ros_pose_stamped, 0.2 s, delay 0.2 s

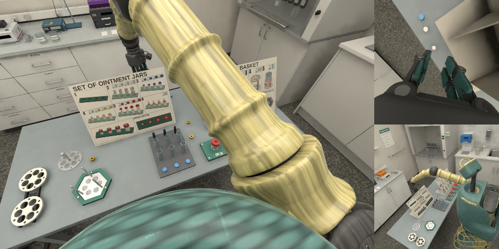R 934 -57 1045, -4 -7 -100, -68 73 -2, 36. Base. Head -20 51. Camera 121 -26 1602, 59 -21 -78, -34 -94 0
pose: {position: {x: 0.9344, y: -0.0571, z: 1.0449}, orientation: {x: 0.365, y: -0.930, z: 0.024, w: 0.030}}
gripper: {position: 0.0356}
base: {forward: 0.0000, left: 0.0000, turn_left: 0.000}
head: {pan: -0.343, tilt: 0.895}

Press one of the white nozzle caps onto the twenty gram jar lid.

pose: {position: {x: 0.9280, y: 0.0104, z: 0.9747}, orientation: {x: 0.441, y: -0.897, z: 0.018, w: 0.034}}
